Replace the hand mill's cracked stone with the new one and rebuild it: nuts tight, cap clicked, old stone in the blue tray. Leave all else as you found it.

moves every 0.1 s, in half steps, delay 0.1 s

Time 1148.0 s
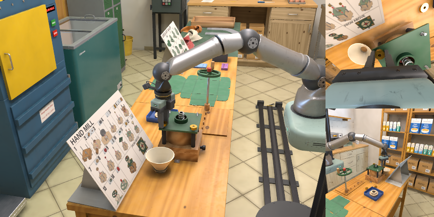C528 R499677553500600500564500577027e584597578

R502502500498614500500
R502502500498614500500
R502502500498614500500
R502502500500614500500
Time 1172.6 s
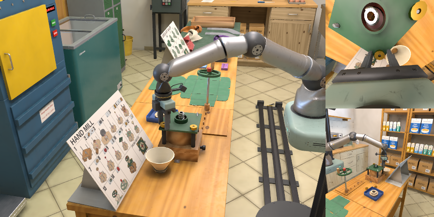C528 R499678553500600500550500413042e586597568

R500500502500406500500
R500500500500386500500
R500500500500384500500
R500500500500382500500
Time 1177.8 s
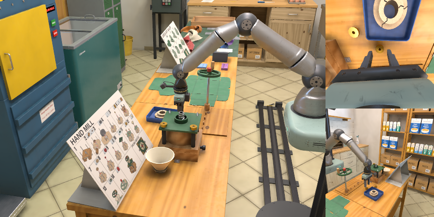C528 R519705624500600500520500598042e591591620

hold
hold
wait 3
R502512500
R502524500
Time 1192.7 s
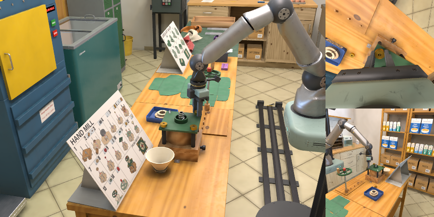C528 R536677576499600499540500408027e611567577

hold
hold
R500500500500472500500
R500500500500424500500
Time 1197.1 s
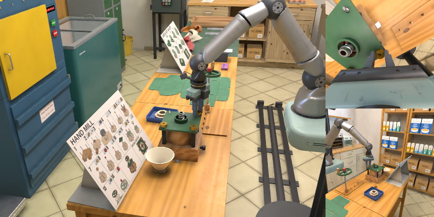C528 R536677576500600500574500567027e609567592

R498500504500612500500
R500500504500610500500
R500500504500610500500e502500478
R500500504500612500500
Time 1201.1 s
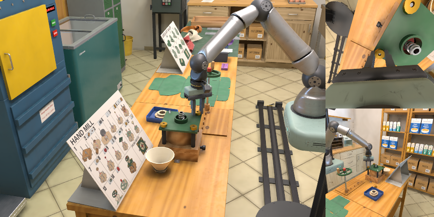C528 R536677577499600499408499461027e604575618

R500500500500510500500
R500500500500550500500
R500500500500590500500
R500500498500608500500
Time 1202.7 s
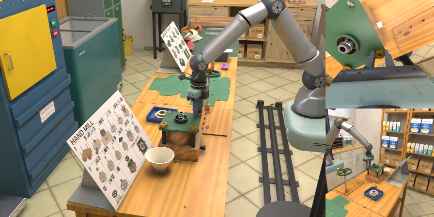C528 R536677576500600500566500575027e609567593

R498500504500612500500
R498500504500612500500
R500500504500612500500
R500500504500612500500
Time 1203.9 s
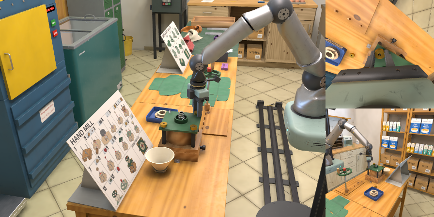C528 R536677576500600500540500408027e610567578

hold
hold
hold
R500502500500490500500
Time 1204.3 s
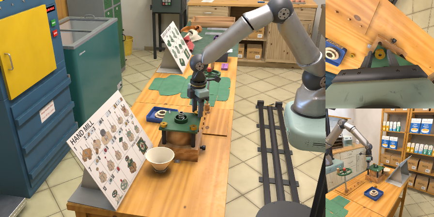C528 R536677577500600500540500408042e611567578

R500500500500450500500
R500500500500406500500
R500500502500386500500
R500500500500382500500
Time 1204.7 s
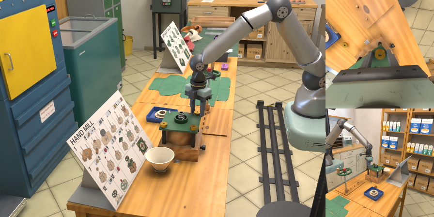C528 R536677577500600500578500437042e610567581

R500500500500382500500
R500500500500384500500
R500500500500384500500
R500500500500382500500
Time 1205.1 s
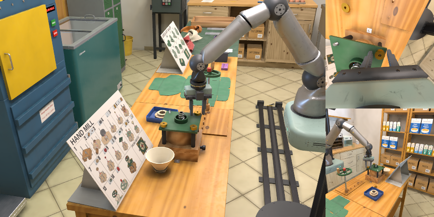C528 R536677577500600500597500522042e609567587

R500500500500382500500
R500500500500384500500e494504538
R500500500500384500500
R500500502500384500500
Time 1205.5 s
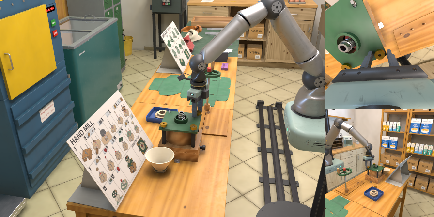C528 R536677577500600500543500590042e608567595

R500500500500382500500
R500500500500382500500
R500500500500384500500
R500500500500384500500
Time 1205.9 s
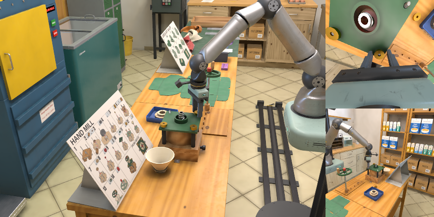C528 R536677577500600500456500590042e607568602

R500500500500382502500e494514542
R500500500500382502500
R500502500500384500500
R500500498500388500500
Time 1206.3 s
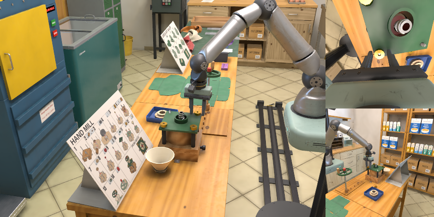C528 R536677577499600500402499522042e606571611

R500500500500408500500
R500500502500436500460
R500502500500466500460
R500500500500496500464
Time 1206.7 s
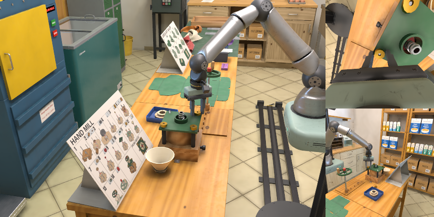C528 R536677577500600499408500462027e604574617

R500500498500546500500
R500500498500592500500
R500500498500610500500e508484467
R500500498500612500500
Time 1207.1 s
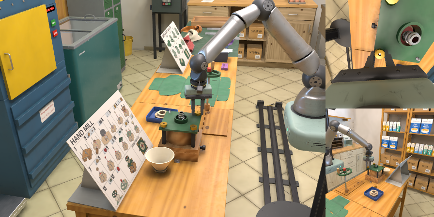C528 R536677577500600499400500505027e605573614

R498500498500612500500
R498500500500612500500
R498500500500612500500
R496500500500612500500
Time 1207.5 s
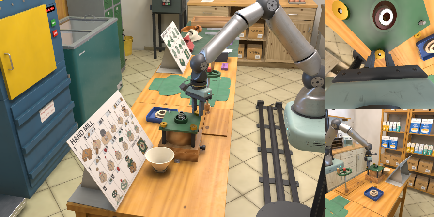C528 R536677577499600500438500579027e607569606

R496500500500612500500
R496500500500612500500
R496500502500612500500
R496500502500612500500
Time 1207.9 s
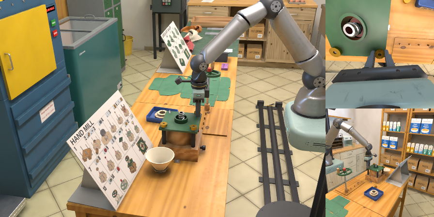C528 R536677577500600500519500598027e608568598

R496500502500612500500e501498476
R496500504500614500500
R498500504500614500500
R498500504500612500500
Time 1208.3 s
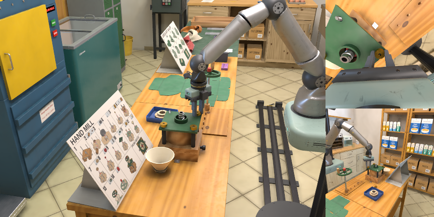C528 R536678576500600500587500550027e609567591

R498500504500612500500
R500500504498612500500
R500500504498612500500
R500500504500612500500
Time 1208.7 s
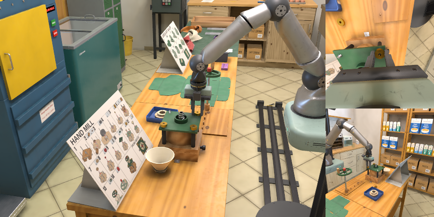C528 R536678576500600499595500468027e609567585

R502500504500612498500
R502500504500606498500
R502500504500566498500
hold
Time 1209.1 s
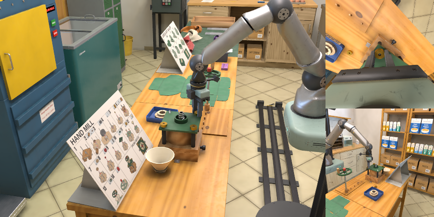C528 R536678576499600500544500410027e610567578

hold
hold
R502500502500500498515
hold
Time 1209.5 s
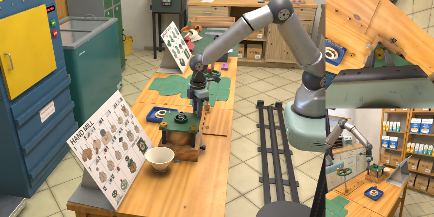C528 R536678576499600500540500408029e610567577

hold
hold
R500500500500472500500
R500500500500424500500
R500500502500394500500e496496538
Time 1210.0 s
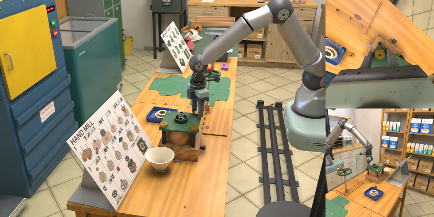C528 R536678577500600500548500412042e610567577

R500500500500384500500
R500500500500382500500
R500500500498384500500
R500500500498398500500
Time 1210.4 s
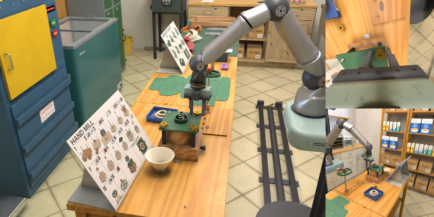C528 R536678577500600500598500478042e609567585

R500500500500420500500
R500500498500450500460
R500500500500478500460
R500500502500496500460
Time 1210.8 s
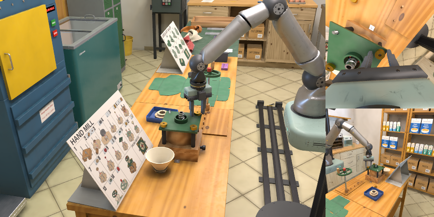C528 R536678577500600500592500539040e609567590

R500500500
R500500500500526500500
R500500500500568500500
R500500500500598500500
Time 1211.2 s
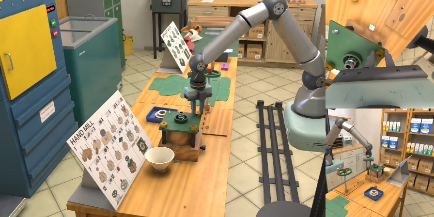C528 R536678577500600500594500533027e609567589

R500500500500608500500
R500500500500608500500
R500500500500606500500
R498500500500608500500
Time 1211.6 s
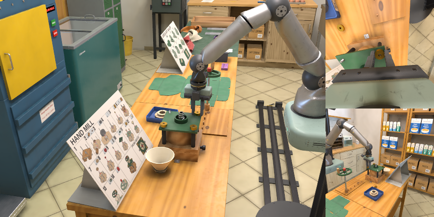C528 R536678577500600499590500457027e610567583

R498500500500610500500e500504478
R498500500500586500500
R498500502500544500500
hold
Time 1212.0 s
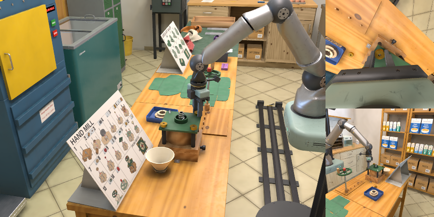C528 R536678577500600499539500408028e610567578

hold
R500500502500504500514
hold
hold
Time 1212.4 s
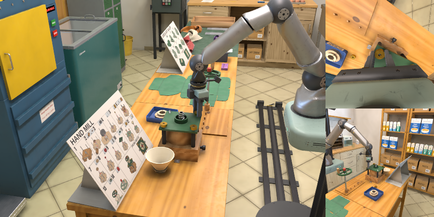C528 R536678577500600499535500406030e610567577

hold
R500498498
R500484498
R500466500500498500500
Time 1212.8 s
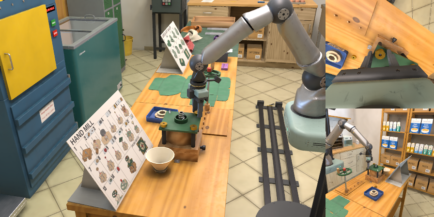C528 R536677577500600500533500406042e610567577

R495462506500484500500
R489468511500468500500
R482480516500446500500
R478490520500428500500
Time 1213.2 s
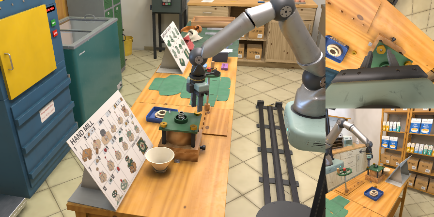C528 R535670578500600500545500411042e613565579

R475498523500420500500
R473500525500416500500
R475502525500416500500
R475506523500418500500
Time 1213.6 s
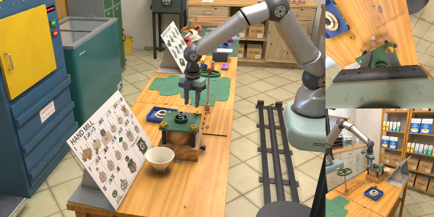C528 R529669583500600500587500451042e609567585

R473506523500418500500
R473506523500416500500
R475510523500416500500
R475510525500418500500
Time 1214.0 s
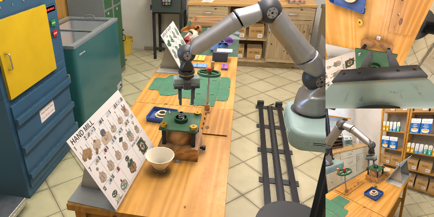C528 R524670588500600500599500513042e604570591

R473512525500418500500
R473514523500416502500
R475516523500418500500
R475516523500418500500
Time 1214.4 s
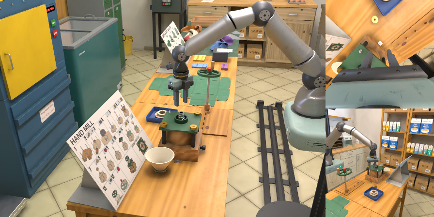C528 R518673593500600500572500569042e599575598

R473518523500416500500
R475520523500416500500
R473524523500418500500
R473526523500418502500e480534540
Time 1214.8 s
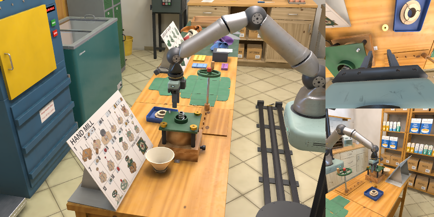C528 R512677599501600500516500599042e594581605

R475530523500416502500
R475534525500418500500
R473546523500418500500
R473556523500418500500
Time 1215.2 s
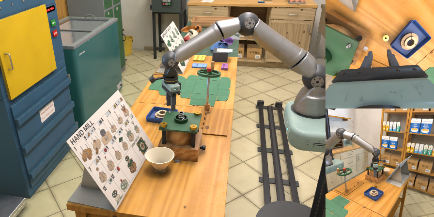C528 R507683604500600500455500589042e589590613

R478568522500428500500
R482578516500442502500
R489570509500464502500
R495552506502484500500
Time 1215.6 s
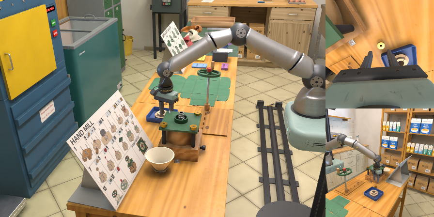C528 R501698608500600500415500553042e583602619

R498528502
R500510500
hold
hold
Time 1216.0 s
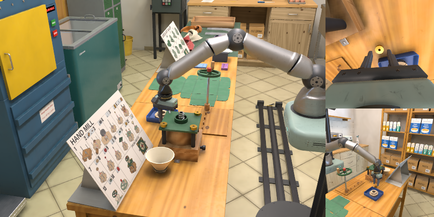C528 R501705609500600501411500546042e581607619

hold
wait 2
R500512500498502502500
R500524500
R500532500
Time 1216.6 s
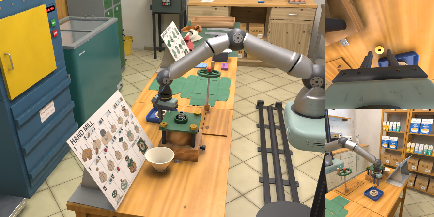C528 R501706609499600500412500547042e581607619

R500532500
R500526500
R500518500
hold
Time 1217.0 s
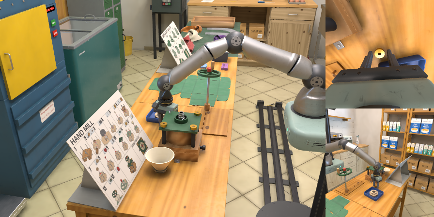C528 R501713609499600500412500547042e580611619

hold
R500500500500500500460
R500500500500500500460
R500500500500500500472
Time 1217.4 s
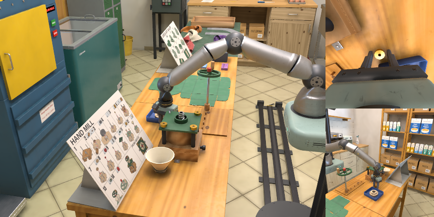C528 R501714609499600500412499547027e580611619

hold
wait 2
R500482498
R500458498500498500500
R500432496500490500500
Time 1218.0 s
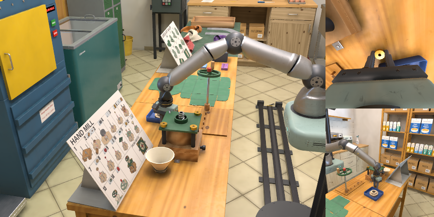C528 R501713609499600500412500547027e580610619

R503414490500478500500
R504406478500456500500
R505406468500436498500
R506418462500424498500e518472504
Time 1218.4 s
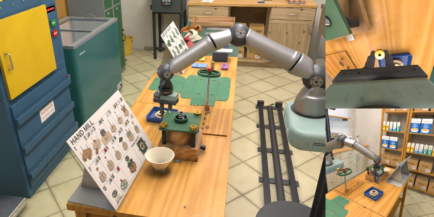C528 R501695606499600499404499530027e584601619

R508432459500418500500
R508444459500416500500
R506452458498416500500
R506458458498414500500
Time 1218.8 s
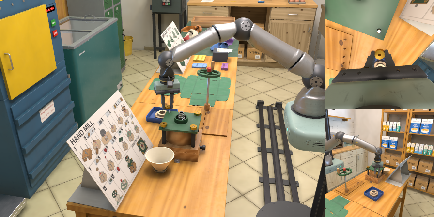C528 R503679597500600500405500469027e588595619

R506464458500416500500
R506472458500418500500
R506480460500422500500
R505492470500436500500
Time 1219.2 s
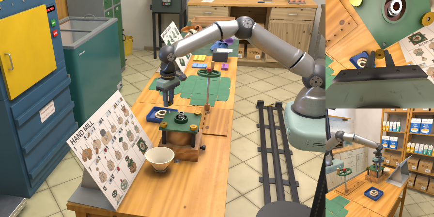C528 R505671588500600499443499418027e588594618

R505504476498456500500
R501516488498478500500
R500522498
R500516500
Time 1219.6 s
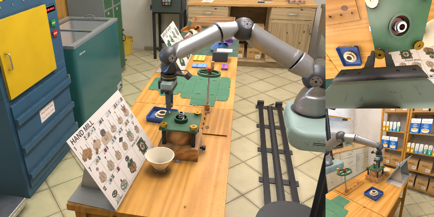C528 R506672583501600499475499403027e587595618

hold
hold
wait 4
R502506500
R502512500
